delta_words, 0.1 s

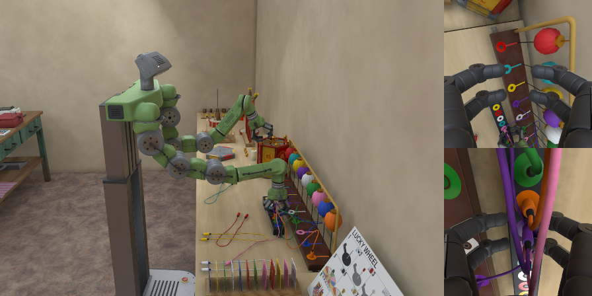R 264 983 1723, 0 100 0, -100 0 -5, 21, tips 19 -19 131, 18 19 131, -18 19 131, -18 -19 131. L 244 722 2116, 50 86 12, 86 -48 -17, 28, tips 18 22 131, 18 -22 131, -18 -22 131, -18 22 131. Base. Camera 1019, 0 34 94, 100 0 0

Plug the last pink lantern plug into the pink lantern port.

R right 1 down 2 tipaway 0t500500501i500500500m500500500r500500500 L right 0 open 1t500500500i500500500m500500500r500500500 B500500500
